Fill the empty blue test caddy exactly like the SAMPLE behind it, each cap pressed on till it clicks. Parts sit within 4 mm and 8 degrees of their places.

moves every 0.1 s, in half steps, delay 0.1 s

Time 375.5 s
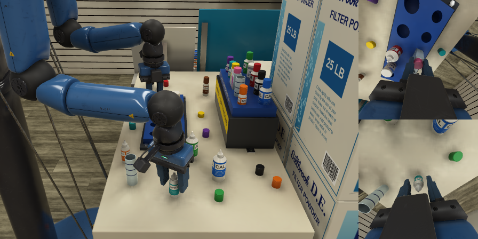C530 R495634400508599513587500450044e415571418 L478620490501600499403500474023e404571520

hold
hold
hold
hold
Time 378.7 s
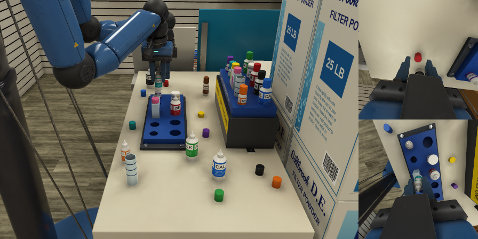C530 R479607506500599515600500498024e435569433 L484631572500600500500500400041e416570530

R490556556500492500500
R496562529
R499558510
R499540501
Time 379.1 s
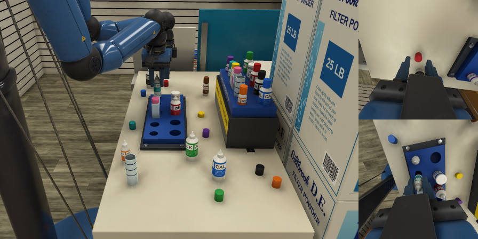C530 R478618514500599514600500501024e437567438 L484631572500600500500500400041e416570530

R499518499
R499506499 L500500500
R500502500
hold
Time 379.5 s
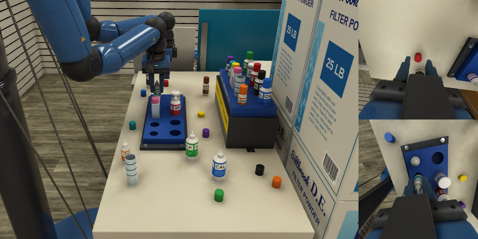C530 R478622514500599515600500501024e436568437 L484631572500600500500500400041e416570530

hold
R500512500 L499508499
R499524501 L497520500
R497528500 L497534500
R499526499 L497542500
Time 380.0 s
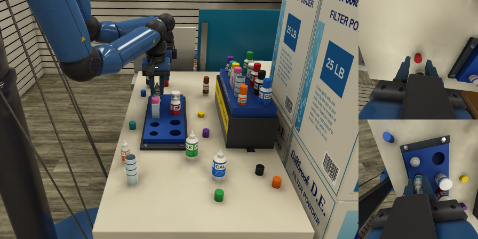C530 R478625514500599515600500501024e436568437 L484634571500600500500500400041e416570530

R499526499 L497534500
R500526500 L500520500
R500520500
R501514499501500499510 L500502500500500500460
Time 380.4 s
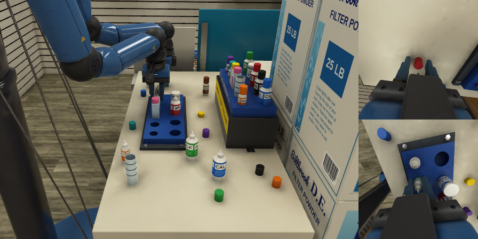C530 R478631514500599515600500501024e436568437 L484641572500600500500500400041e417570530

L499500499500500500460
R500502500500500500500 L499498499500500500460
hold
L500500500500500500467
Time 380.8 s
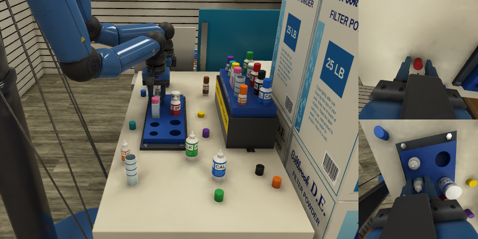C530 R478633514500599515600500501034e436568437 L484641571500600500500500400026e417570530

hold
R499498499 L500498500
R499488499 L500492500
R499474499 L500478497
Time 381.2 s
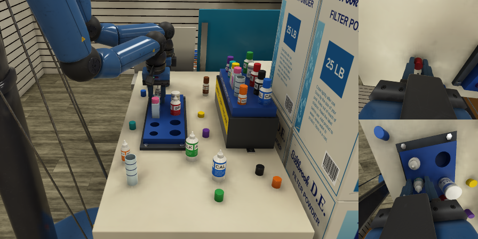C530 R478632514500599515600500501034e436568437 L484640572500600500500500400022e416570530

R500446497 L502450486
R500422492500502500510 L504424469
R494422471499508501500 L508412440
R486436444496516502500 L513410412
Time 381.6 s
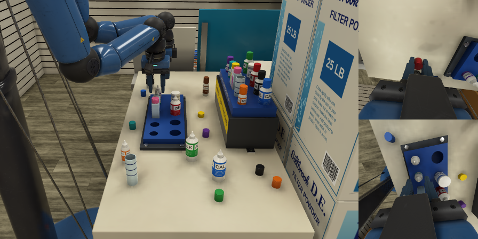C530 R477618511500599515600500498034e435568435 L485625564500600501500501400022e414570527

R480462412494524500500 L515426392
R476484386494532500500 L517448380500498500500
R473496375493536502500 L517472377
R471500374493536502500 L517490380
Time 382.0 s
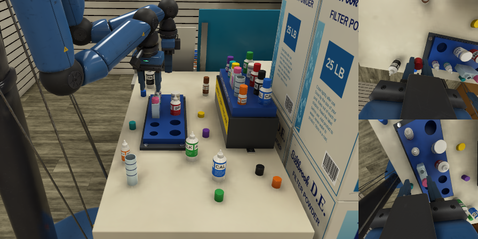C530 R472612488503599511597500476044e425571419 L488613539500600502501502400022e411571523

R474502374492536503500 L518498382
R474504374492536503500 L520502380
R471502374494536503500 L518502382
R471504374493536505500 L517500386
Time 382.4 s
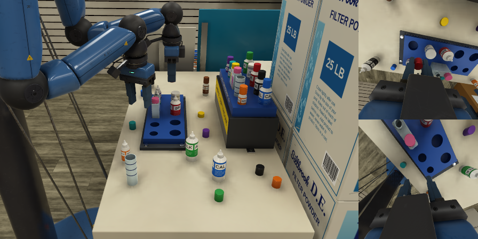C530 R466612461503600506587500451044e409569401 L492613513500600501501501400022e414570519

R472514380493534505500 L514500402
R475526391494532503500 L512500424
R480534417494524503500 L508500456
R486536447496516502500 L505500480
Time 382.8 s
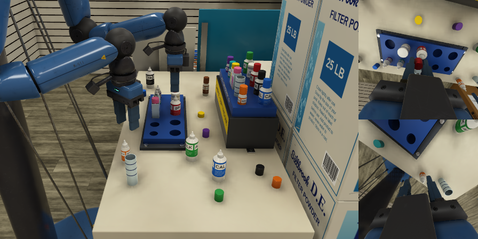C530 R461617437500600502574501432044e392564397 L495613496500600501501501400022e419570516

R493524472 L501502493
R498510490
hold
hold
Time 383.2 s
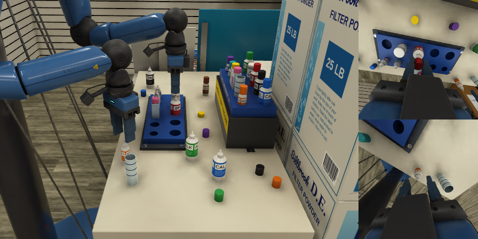C530 R460621434500600501571501430044e388563398 L495614495500600501501501400022e419570516

hold
hold
hold
R500506500 L501512501
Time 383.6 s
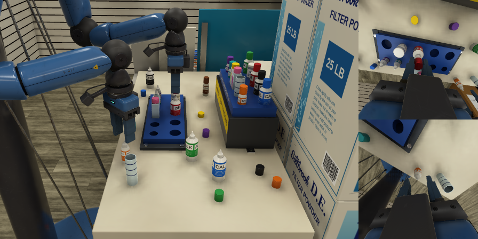C530 R460621434500600501571500430044e388563398 L495613495500600501501501400022e419570516

R500516500 L501526501
R499532501497502500500 L500528500
R499546501 L500528500
R499550499 L500530500
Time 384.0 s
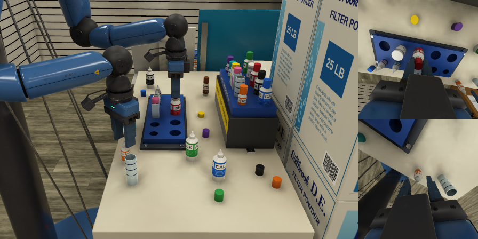C530 R460628434500600499571499429044e389563397 L495619495500600501501501400022e418570516

R499544499 L500530500
R500530500 L497522500
R501514501 L497516500
L499500501
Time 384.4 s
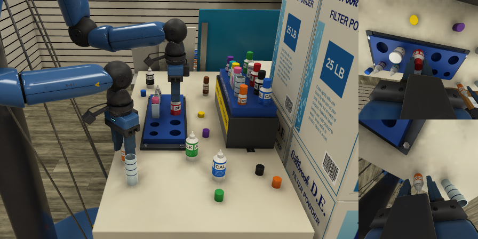C530 R459634434500600500571499429044e390563398 L495621495501600501501501400022e418570516

L499486501
L500484500
R499500499
L499494499
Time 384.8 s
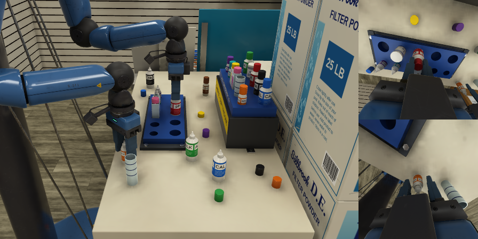C530 R460635434500600500571500429044e390563398 L495620495500600501501501400022e418570516

hold
hold
hold
hold
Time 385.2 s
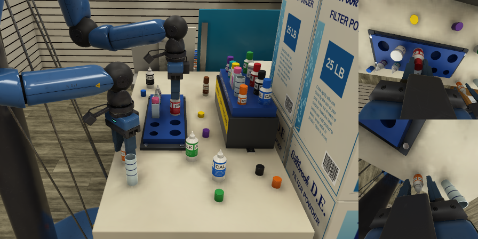C530 R460635434500600500571500429044e389563398 L495619495500600501501501400022e418570516

hold
hold
R499500501500500500460 L499500501
R500500500500500500460 L499508501
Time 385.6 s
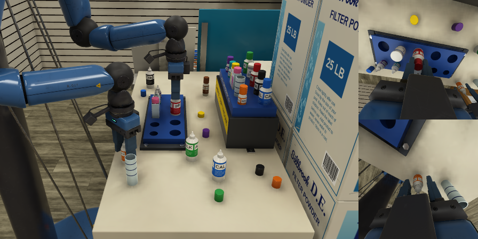C530 R460635434500600500571500429044e390563398 L495619495500600501501501400022e418570516

R500500500500500500460 L500514500500500500510
L501508499500500500509
hold
R500498500500500500469
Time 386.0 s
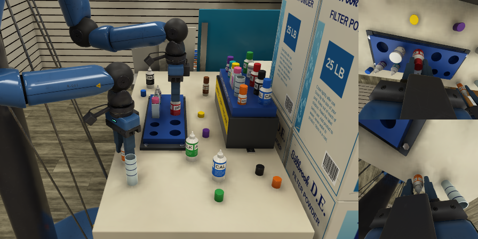C530 R460635434500600500571500429024e390563398 L495621495500600501501501400023e418570516

hold
hold
R500498500 L499498501
R501488501 L499488501
R505474507500504500500 L500476500
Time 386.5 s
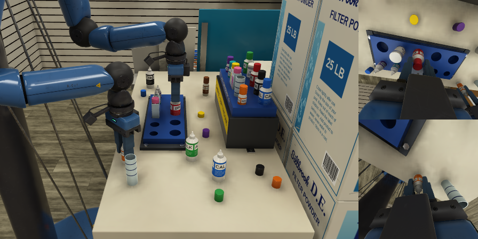C530 R460634434500600500571500429024e390563398 L495620495500600501501501400031e418570516

R515456528500518500500 L506464500500496500500
R532444551500534500500 L511460502500490500513
R550458575500552500500 L529472510501474496500
R560480592501564501500 L548492516501458493500
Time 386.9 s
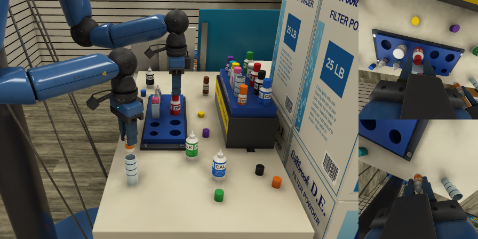C530 R463626440501600499560499420024e396565398 L496614496501600501504501400031e420569516

R558492588501560501500 L563516522502442489500
R549496574501550501500 L572534525504434487500
R529498548501532501500 L568556524505436488500
R512500522501516499500 L558572520507444490500
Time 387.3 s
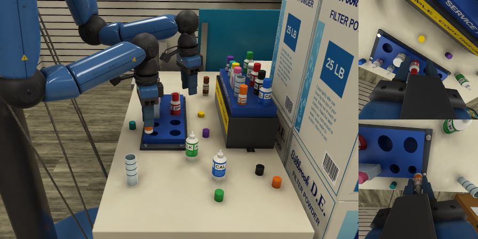C530 R477623460500600499517500401024e416571409 L511618501508600505550501413044e430567514

R503500506501506499500 L539570514505460491500
L522556506503476494500
L510536504
L503520503
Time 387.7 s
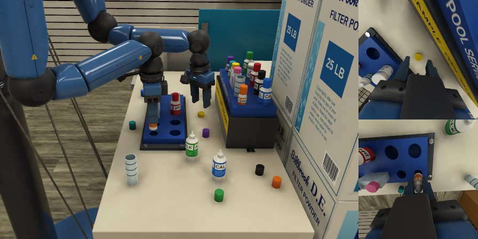C530 R477623461500600500513500401024e417571410 L519632503510599511571501430044e436564513

hold
hold
hold
hold
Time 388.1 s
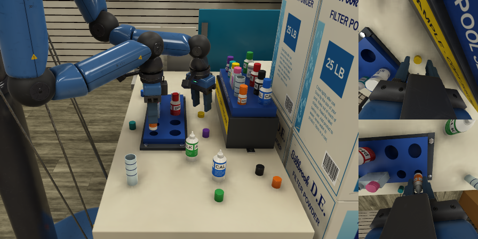C530 R478623461500600500513500401024e417571410 L519634504510599510571500429044e436564513

hold
R500512500 L499506499
R501524501 L499516499
R501526501 L499528499501500499500
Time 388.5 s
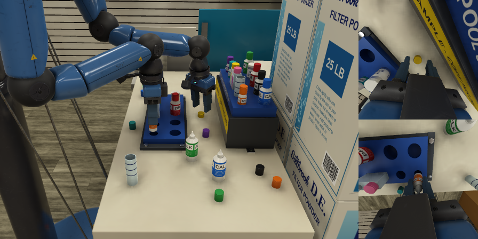C530 R477625461500600500513500401024e417571410 L519635503510599510571500429044e436564513

R501526499 L500532500
R501526499 L500526500
R500524500 L500514500
R499520501
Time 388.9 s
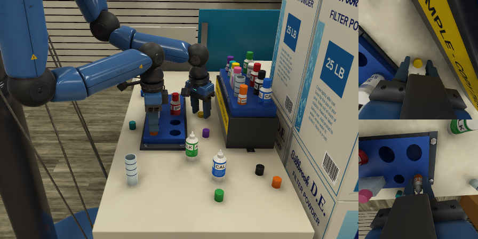C530 R478632461500600500513500401024e417571410 L519641503511599511571500429044e437564513

R499514501500500500510 L500500500500500500460
R499506499 L500500500500500500460
L500500500500500500460
L500500500500500500463
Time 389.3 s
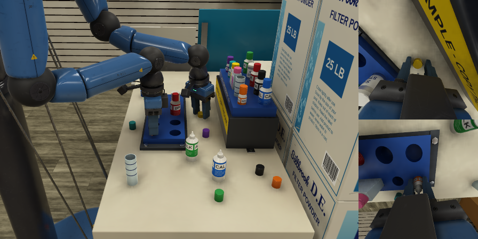C530 R478633461500600500513500401026e417571410 L519641503511599511571500429030e437564513

hold
R500500500
R500498500
R500490500
R500476500 L499498501
